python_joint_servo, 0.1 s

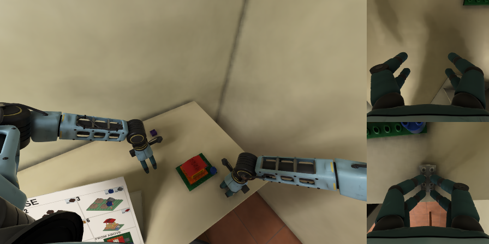R joints 76 32 -121 99 -111 55 -56, 387 -129 23, 0 0 -100, 67 -74 0, 8, tips 19 -12 130, 19 12 130, -19 12 130, -19 -12 130. L joints 79 58 -116 107 72 -59 101, 401 260 70, 0 0 -100, -70 -71 0, 76, tips 19 46 131, 19 -46 131, -19 -47 131, -19 46 131. Torso joints 750. Base. Head 14 49. Camera 130 20 707, 64 16 -75, 24 -97 0
right.servo_j([1.332, 0.564, -2.112, 1.730, -1.934, 0.963, -0.972])
right.gripper.move(0.008)
right.move_thumb(0.019, -0.012, 0.130)
right.move_index(0.019, 0.012, 0.130)
right.move_middle(-0.019, 0.012, 0.130)
right.move_ring(-0.019, -0.012, 0.130)
left.servo_j([1.387, 1.015, -2.023, 1.875, 1.255, -1.029, 1.763])
left.gripper.move(0.076)
left.move_thumb(0.019, 0.046, 0.131)
left.move_index(0.019, -0.046, 0.131)
left.move_middle(-0.019, -0.047, 0.131)
left.move_ring(-0.019, 0.046, 0.131)
torso.move(0.750)
base.move(0.000, 0.000, 0.000)
head.move(0.243, 0.847)

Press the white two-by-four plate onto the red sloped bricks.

right.servo_j([1.399, 0.596, -2.090, 1.816, -1.898, 1.022, -0.969])
right.gripper.move(0.000)
right.move_thumb(0.019, -0.004, 0.126)
right.move_index(0.019, -0.002, 0.123)
right.move_middle(-0.019, -0.004, 0.123)
right.move_ring(-0.019, 0.004, 0.123)
left.servo_j([1.387, 1.016, -2.023, 1.877, 1.254, -1.029, 1.765])
left.move_middle(-0.019, -0.048, 0.131)
